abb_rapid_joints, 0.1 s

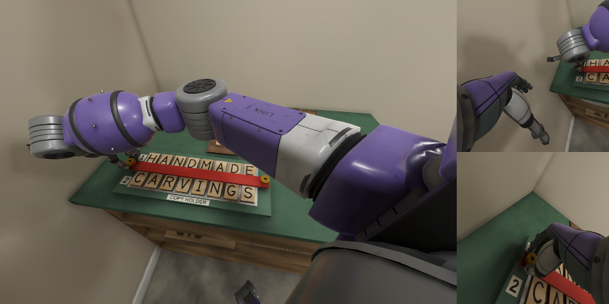R joints 110 4 -94 67 51 -97 112, 611 -9 56, 0 0 -100, 67 -74 0, 26, tips 14 25 125, 24 66 125, 6 66 125, -10 42 56. L joints 89 56 -30 132 66 -109 54, 445 222 247, 0 0 -100, -100 0 0, 96, tips 15 12 123, 21 -106 124, 4 -106 125, -13 -107 122. Torso joints 416. Base. Head -40 47. Camera 152 -51 447, 52 -44 -73, -64 -76 0
T_ROB_R: MoveAbsJ [110.3,4.0,-94.1,67.4,51.2,-97.2,111.7], vmax, fine, tool0;
T_ROB_R: g_MoveTo 25.5;
T_ROB_R: Set_thumb [14.2,25.4,124.5];
T_ROB_R: Set_index [23.7,65.9,125.0];
T_ROB_R: Set_middle [6.1,66.1,125.4];
T_ROB_R: Set_ring [-9.9,41.9,56.3];
T_ROB_L: MoveAbsJ [89.4,56.1,-30.1,131.9,66.3,-109.3,53.9], vmax, fine, tool0;
T_ROB_L: g_MoveTo 96.0;
T_ROB_L: Set_thumb [15.0,12.0,123.1];
T_ROB_L: Set_index [21.1,-105.7,124.2];
T_ROB_L: Set_middle [4.0,-106.2,125.3];
T_ROB_L: Set_ring [-12.6,-106.9,121.5];
Set_torso [416.4];
Set_base [0.0,0.0,0.0];
Set_head [-40.1,47.1];

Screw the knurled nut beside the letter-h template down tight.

T_ROB_R: MoveAbsJ [112.0,13.0,-96.2,80.4,49.5,-84.6,96.3], vmax, fine, tool0;
T_ROB_R: g_MoveTo 28.4;
T_ROB_R: Set_thumb [14.2,23.4,124.5];
T_ROB_R: Set_index [23.8,66.3,125.1];
T_ROB_R: Set_middle [6.3,67.7,125.5];
T_ROB_R: Set_ring [-9.9,41.9,56.4];
T_ROB_L: MoveAbsJ [89.8,56.0,-30.0,131.8,66.5,-109.6,53.9], vmax, fine, tool0;
Set_torso [415.3];
Set_base [-0.1,0.0,0.0];
